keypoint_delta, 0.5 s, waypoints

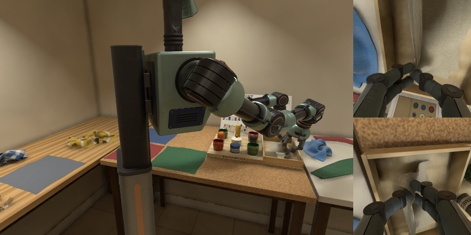R 531 443 912, -17 95 26, -92 -25 31, 0, tips 0 -7 147, 12 5 149, -12 5 147. L 592 444 1082, 27 96 9, -91 22 35, 0, tips 0 8 146, 12 -5 148, -12 -5 146. Base. Camera 510, -1 28 96, 100 2 0

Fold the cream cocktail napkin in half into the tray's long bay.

R495472503471493509472488508t500513494i500488495m500493497 L491465510476504495485506492t500491496i500509497m500506497 B500500500
